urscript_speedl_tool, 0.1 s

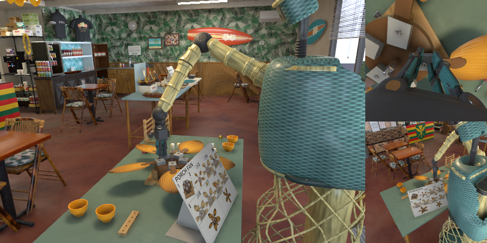R -135 597 1440, 1 100 0, -43 0 90, 22. Base. Camera 1491, -1 27 96, 100 2 0

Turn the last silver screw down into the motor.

speedl(in_tool([-0.008, -0.033, 0.000, 0.07, -0.02, -2.03]), a=5)
rq_move(206)
set_base([0.000, 0.000, 0.00])
